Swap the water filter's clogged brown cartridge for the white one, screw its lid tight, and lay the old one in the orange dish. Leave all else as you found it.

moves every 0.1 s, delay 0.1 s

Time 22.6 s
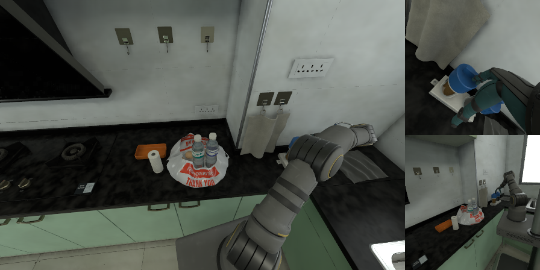C545 R626643369500600500501500600081t513489603i518585606m503588606e562578305 E484544

R471499526500509499500i500506498m500502500
R461499515500509499500i501506498
R458498500500509500500i502506498
R462499487500509500500
R472499476500508500500i502501500
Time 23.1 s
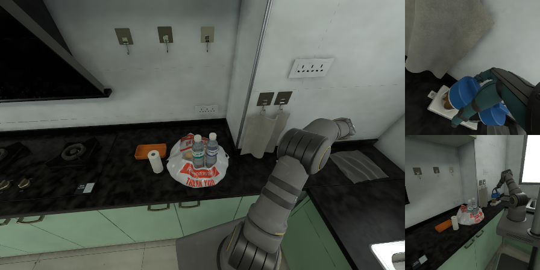C545 R616643376500600500513500599081t513490603i517592603m503590606e555575307 E484544

R484499470500508500500i501499501
R500499469500508500500i500498501m502496500
R516499473500509500500i499498501
R528499485499509500500m500495500e506505504
R533499499499509500500m499495501
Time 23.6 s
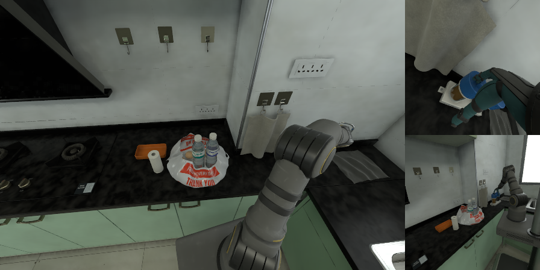C545 R612643367500600501523499597081t513490603i518590604m505592605e549567300 E484544

R530499513500509500500m498497501
R523499524500510500500
R509499531500510500500m498501500
R495499536500510500500i500503499m499502500
R477499532500509500500i501505498m500503499
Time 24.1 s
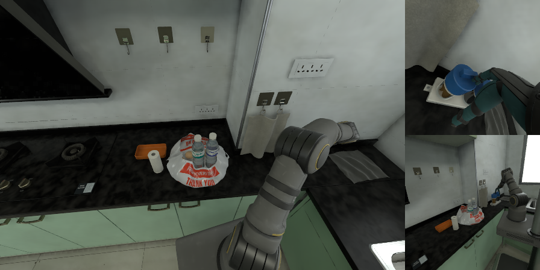C545 R622642371500600500536500593081t513490603i517585605m503587606e552572306 E484544

R464499523500509500500i502505498
R458499510500508500500i502505498
R459499498500508500500
R468499484500508500500i502504499
R479498474500509500500i501502499
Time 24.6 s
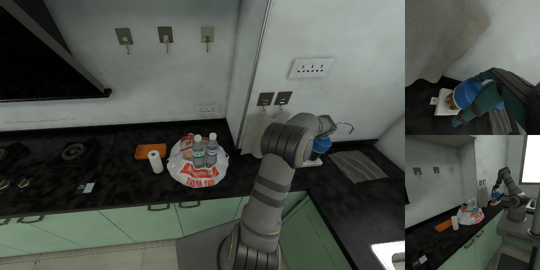C545 R610642376500600500546500589081t513490603i518589604m503591604e544570307 E484544

R494499469500509500500i500501500
R510499470500509500500i499499501m500495502
R524499480500509500500m499495502
R532499492500509500500
R532499506499509500500m498498500
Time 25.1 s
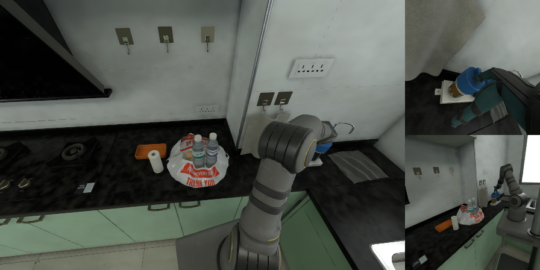C545 R610642368500600501555499583081t513490603i518589604m505589605e540564301 E484544

R528499518499509500500
R516499529500509500500
R503499536500510500500m500502500
R485499535500509500500i501507498e482515523
R471499528500509499500i502507498e472508516
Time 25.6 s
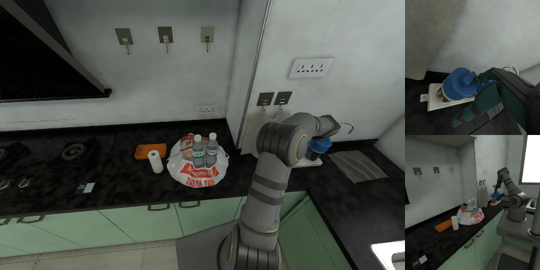C545 R618641374500600500566500575081t513490603i516585605m503588606e542571309 E484544

R466499518500508499500i502506498e470501508
R470500509500506500500i502502499e474498502
R481499503500504500500m500501499
Ri501499501
Ri500498501m501497500
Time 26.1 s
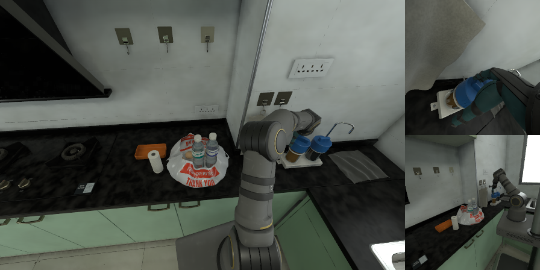C545 R609641380500600500572500569081t513490603i518592603m502592605e533573313 E484544

hold
Rm502495501
Ri499499500
R499500500m501494501
hold
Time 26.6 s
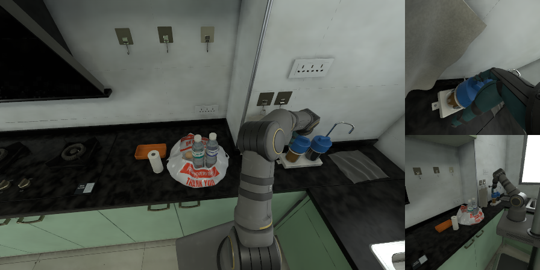C545 R608641380500600500573500569081t513489603i518589604m504592605e532572313 E484544

hold
Rm501495501
hold
Rm500495501
Rm500495501
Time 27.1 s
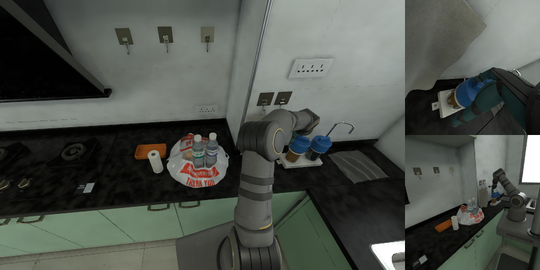C545 R608641380500600500573500569081t513490603i517586605m504590605e532572313 E484544

hold
hold
Rm500495501
hold
R503499501
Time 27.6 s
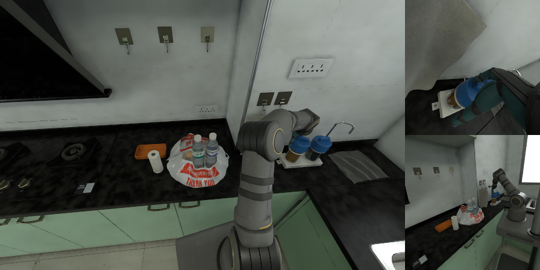C545 R608641380500600500573500569081t513490603i517586605m504589605e532572313 E484544

R522498506m499496501
R540496511
R541497511
R528499507m500503499
R512505503m500504499
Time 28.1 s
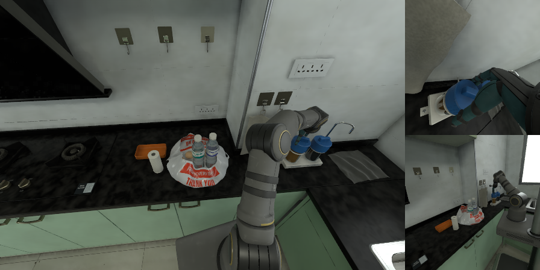C545 R618640382500600499573501569081t513490603i517586605m503585606e538577316 E484544

R504510501
R501515501
R500517500
R500514500
Rt500507501i500499500m500497500
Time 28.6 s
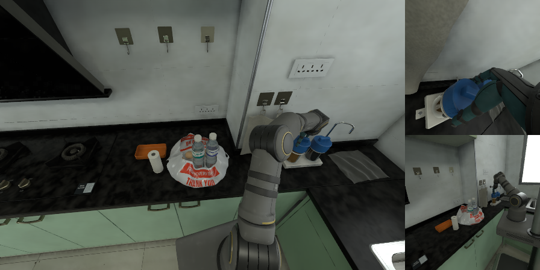C545 R620645383500600500573500569081t513490603i517587605m503589605e541579317 E484544

Rt500510501i501500500m500495500
Rm500495500
Rm500495500
Rm500499500
Rt500514501i499492502m500496500
Rt500526500i499484504m500491501
Rt501536497i499477503m500487500
R500502500500498500500
R500502500500488500500m501488500
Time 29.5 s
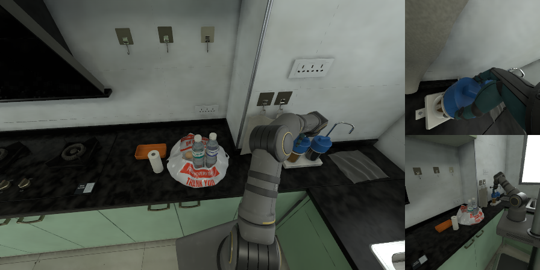C545 R620646383500600500573500569073t513499604i518585606m503584605e542579318 E484544

R500502500500476501500t501535496
R499502500499459501500
R499501500500445500500e545503481
R500501500500438500500
R500501500501438500500
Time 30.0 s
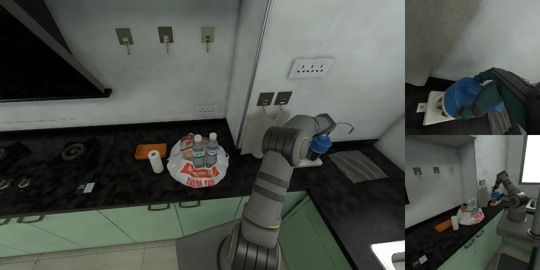C545 R620646383500600499553501584072t513499604i518584606m503584605e550578313 E484544

R500501501501446500500
R500500500501457501500
R499496501501472501500
R499490501501484501500
R499478501
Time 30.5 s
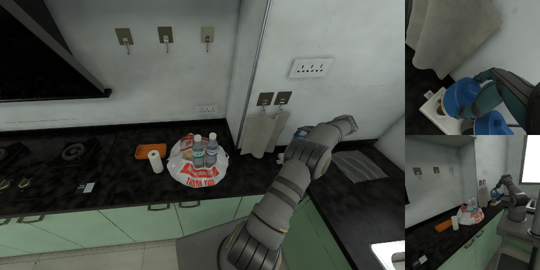C545 R620646382500600500483501599072t513499604i518584606m503584605e565587311 E484544

R500465499501498500500
R504455488500502500500
R509451475500506500500
R516459457500511500500
R522474443500516500500
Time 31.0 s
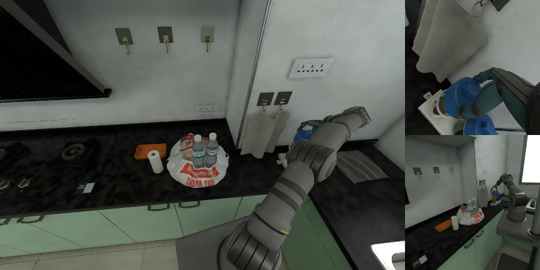C545 R621634380500600500479500598072t513500604i518584606m503584605e566586308 E484544

R527500437500520500500
R529524438500524500500
R530547449499527500500
R530562461499530500500e501499498
R530572476499533500500e506511509
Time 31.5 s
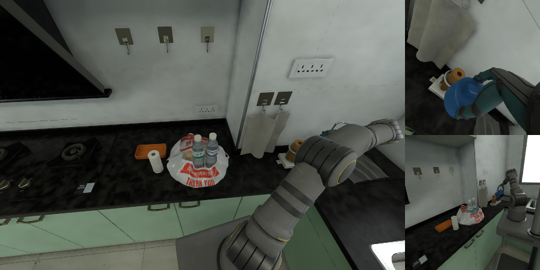C545 R630634359500600501505499600072t513500604i518584606m503585605e562574299 E484544

R529578487499534500500
R525579496499532500500
R520577501499527499500
R513567503500519499500
R507555503500511499500
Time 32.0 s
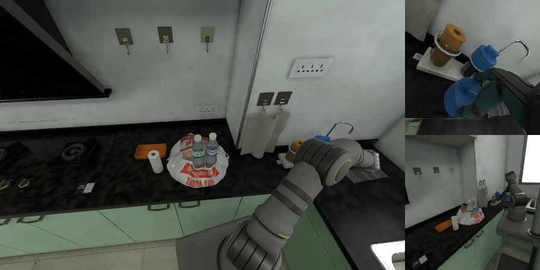C545 R641662353499600500544500590072t513500604i518584606m503585605e566581304 E484544

R502538502m501486500
R500524501t501525499i499485502m501489500
Rt500509500i499495501m500496500
Rt500499500i500501500m500501500
Rt500499500i500501500m500501500
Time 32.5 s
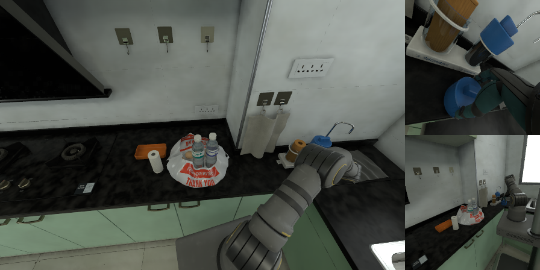C545 R643677353500600500553500585073t513499604i518585605m503585605e570587306 E484544

Rt500498500i500501500m500501500
Rt500498500m500502500
R499501501t500496500i500501500m500503500
Rt500492499
Rt500494499i499501500
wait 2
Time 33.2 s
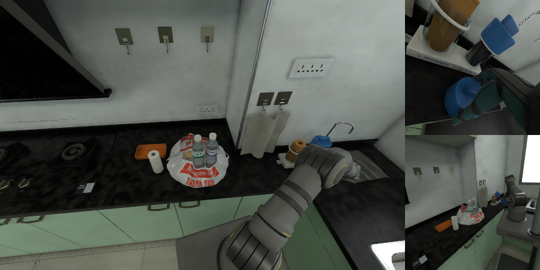C545 R643677353500600500552500585081t513490603i518589604m503589605e570588306 E484544

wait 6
R499499501
hold
hold
R500496500
R500491500
R500478500
R498464500500499500500t500503501i500494501m500497500
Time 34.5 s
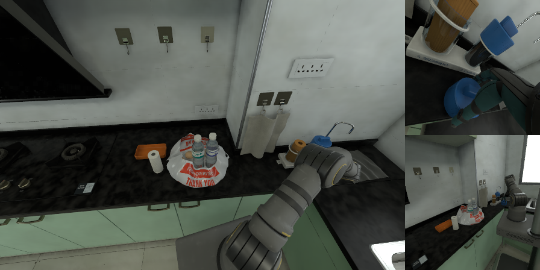C545 R643676353500600500552500585081t513489603i518589604m503589605e570587306 E484544

R492449499500496500500t500505501i500492501m500494500
R485438497500492500500i500492501
R475431500500488500500t500505500m500494500
R467427505500485500500t500504501i500498500m500499500
R462429517500484500500t500513502i500492501m500496501
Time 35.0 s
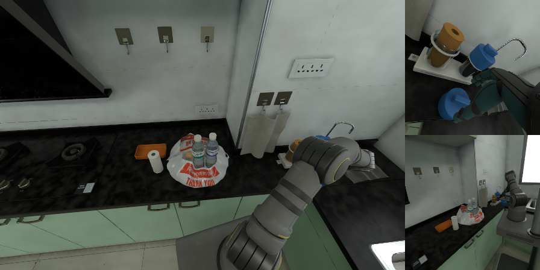C545 R638656353500600501545499589073t513495604i517580605m503582605e564578303 E484544

R460434531499483501500t500503500i500499500m500499500
R462448548499484501500t500510501i500495501m500496500
R465463561499485501500t500496499i500504500m500499500
R471485566500487500500i500503499e497517526
R477505563500490500500i500504499
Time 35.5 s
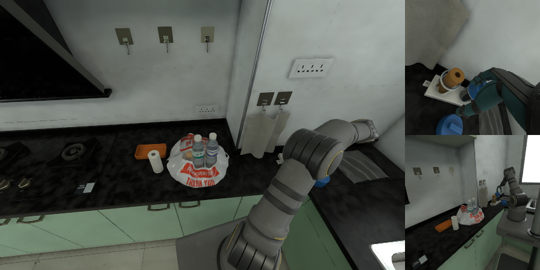C545 R625635367500600500526500597063t513503605i517577606m503579605e555571302 E484544

R484522548500493500500
R490533532
R495538517
R498538508501499500500t500502500i500497500m500498500
R499533503t500503501m500499500
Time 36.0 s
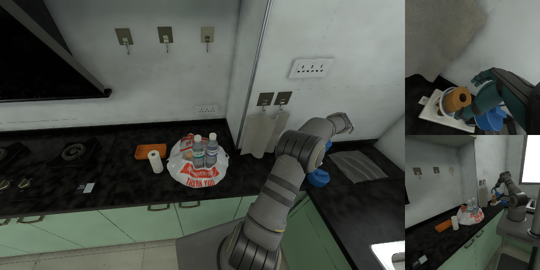C545 R620644382500600499519501598069t513499605i517580605m503580605e556579310 E484544

R500524501t500513501i500491501m500496500
R500515500t500501500i500499500m501500500
Rt500508500i500494500m500497500
Rt500495499i500503500m500499500
Rt500502500i500498500m500497500
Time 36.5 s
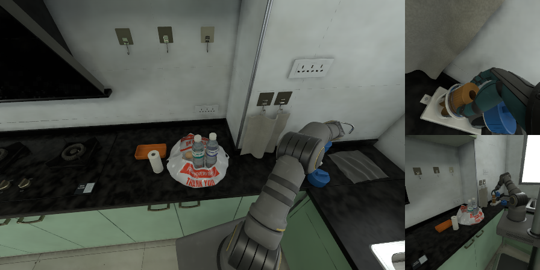C545 R620652383500600500518500598056t513506605i517573606m503577605e558582311 E484544

Rt500495499i500504500m500501500
Rm500501500
Rt500499500i500499500m500497500
Rt500504500m500495500
hold
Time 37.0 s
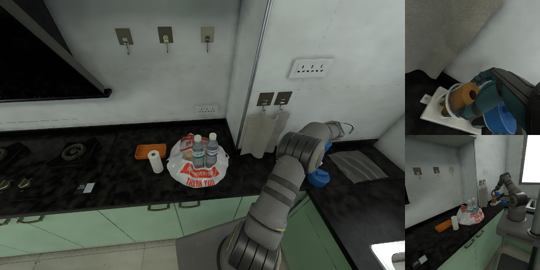C545 R620652383500600500518500598060t513503605i517575606m503575605e558582311 E484544

Ri500497500m500495500
Rt500503500i500497500m500495500
Rt500503500i500497500m500495500
Rt500499500i500496500m500500499
Rm500501500
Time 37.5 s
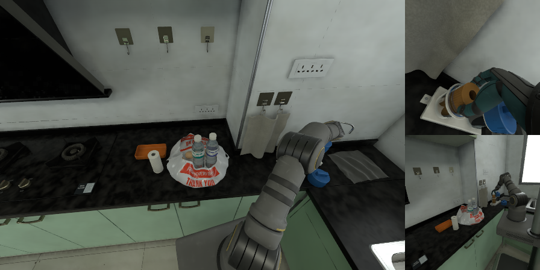C545 R620652383500600500518500598050t513507605i517571606m503569606e558582311 E484544

Ri500496500
Rt500501500i500500499m500499500
Rt500511499i500494499m500496499
Rt501522497i500488498m500492498
Rt502528495i500483497m500491498
R499499500m500491498
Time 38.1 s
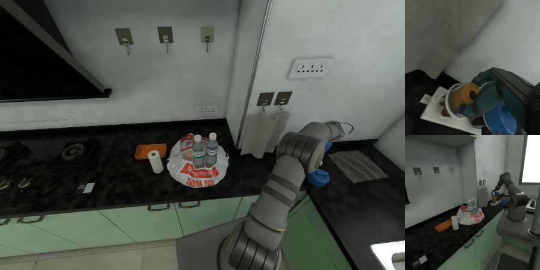C545 R620652383500600500518500598048t513508605i517568605m503569605e558582311 E484544

Rt502528495i499481497m501487498
hold
Rt502528494
R500496500m500489498
R500492500
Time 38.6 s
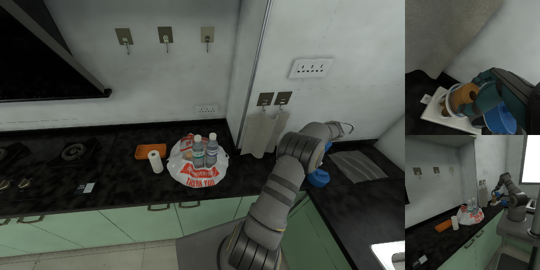C545 R620652383500600500518500598046t513509605i518566605m503568605e558581311 E484544

R500481500
R500470501
R500456501
R499445500
R498436499500499500500
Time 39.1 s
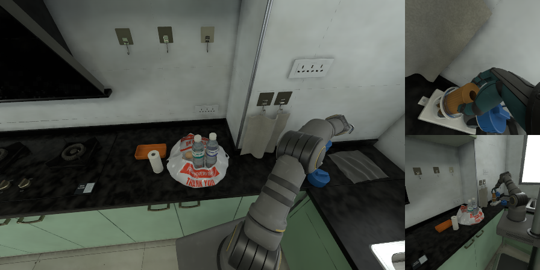C545 R620643383500600500518500598046t513509605i517566605m503568605e557580310 E484544

R497431495500498500500
R490436486500494500500
R481446475500489500500
R465464464500483500500
R450483459499478500500
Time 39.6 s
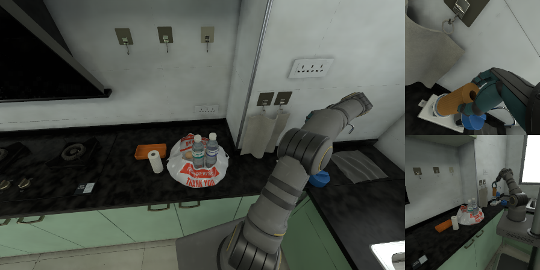C545 R617620378500600501512499599045t513509605i517566605m503568605e555574306 E484544

R438503462499476500500
R431518469499476500500t500528494
R427531478499478501500
R425539485499480501500
R424544492499482501500
